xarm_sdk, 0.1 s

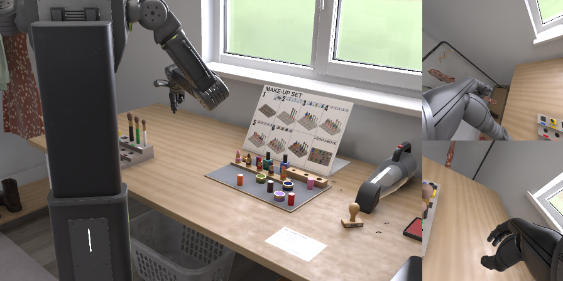R 451 -295 961, -1 1 -100, 100 -6 -1, 27, tips 13 20 105, 20 59 106, 5 59 105, -9 34 55, -18 33 50. L 547 32 1352, 0 0 -100, -100 0 0, 81, tips 13 10 103, 18 -89 104, 3 -90 105, -11 -90 102, -24 -88 86. Base. Camera -1330 -223 1511, 92 -12 -36, -13 -99 0
right.set_servo_cartesian([451.2, -295.0, 960.8, -179.5, -0.3, 86.7])
right.set_gripper_position(286)
right.move_thumb(12.8, 19.6, 104.9)
right.move_index(20.1, 59.3, 105.7)
right.move_middle(4.9, 59.3, 105.2)
right.move_ring(-8.6, 34.3, 55.3)
right.move_little(-18.1, 32.9, 50.0)
left.set_servo_cartesian([547.2, 32.0, 1351.5, 179.8, 0.1, -90.0])
left.set_gripper_position(850)
left.move_thumb(12.7, 10.3, 103.3)
left.move_index(17.7, -89.0, 104.3)
left.move_middle(3.3, -89.5, 105.3)
left.move_ring(-10.5, -90.1, 102.1)
left.move_little(-23.7, -87.9, 85.7)
base.move(0.0, 0.0, 0.0)

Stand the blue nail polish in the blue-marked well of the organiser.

right.set_servo_cartesian([412.2, -362.2, 957.2, -179.5, 0.1, 76.7])
right.set_gripper_position(291)
right.move_thumb(12.7, 19.6, 104.9)
right.move_ring(-8.6, 34.3, 54.9)
right.move_little(-17.9, 32.9, 50.1)
left.set_servo_cartesian([547.5, 32.1, 1351.4, 179.8, 0.1, -90.0])
base.move(0.1, 0.3, 0.0)
